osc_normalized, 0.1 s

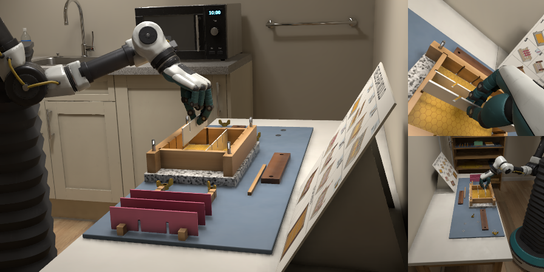R 528 -279 119, 3 -3 -100, 83 -56 4, 0, tips 15 39 124, 25 51 126, 6 53 125, -10 43 56, -22 42 51. Base. Camera 250 -1500 387, 23 94 -24, 97 -24 -4

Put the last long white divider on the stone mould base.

[0.000, -0.001, -0.008, 0.000, 0.000, 0.000, 1.00, 0.000, 0.000, 0.000, 0.000, 0.000, 0.000, 0.000, 0.000, 0.000, 0.000, 0.000, 0.000, 0.000, 0.000, 0.000, 0.000, 0.000, 0.000]
